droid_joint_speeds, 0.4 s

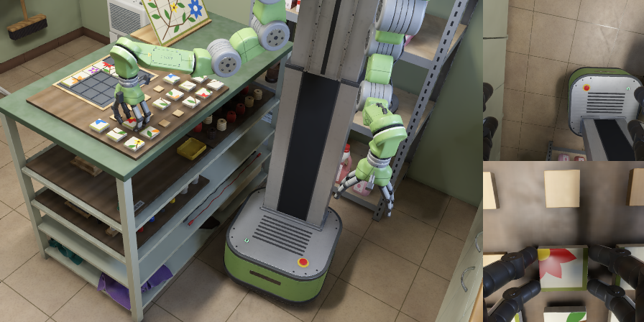R joints 48 -12 61 57 130 135 2, 364 -507 37, 0 0 -100, 16 99 0, 46, tips 18 -31 146, 18 31 147, -18 31 146, -18 -31 146. L joints 14 -35 59 90 63 -151 138, 370 271 50, 0 0 -100, 0 -100 0, 126, tips 18 74 147, 18 -74 147, -18 -74 147, -18 74 147. Torso joints 752. Base. Camera 1449 265 1034, -71 -25 -66, -40 91 8

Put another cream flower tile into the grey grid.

[0.00, -0.02, 0.06, -0.01, -0.05, 0.07, -0.05, 0.79, 0.000, 0.041, -0.012, 0.000, -0.056, -0.019, 0.000, -0.056, -0.020, 0.000, 0.057, -0.019, 0.00, 0.00, 0.00, 0.00, 0.00, 0.00, 0.00, 0.00, 0.000, 0.000, 0.000, 0.000, 0.000, 0.000, 0.000, 0.000, 0.000, 0.000, 0.000, 0.000, 0.000, 0.000, 0.000, 0.000]
